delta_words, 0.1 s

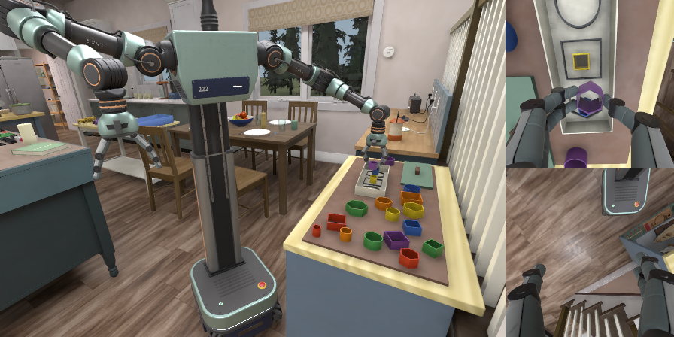R -342 225 626, 0 100 0, 89 0 45, 126, tips 0 -75 146, 12 74 147, -12 74 147. L 556 441 1132, -1 100 0, -81 0 58, 32, tips 0 25 145, 12 -24 146, -12 -24 146. Base. Camera 534, -2 36 93, 100 5 0

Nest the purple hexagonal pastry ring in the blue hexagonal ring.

R right 0i500500500m500500500 L right 29 down 7 away 30 ccw 4 tipright 1 close 16t500493497i500506498m500506499 B500500500
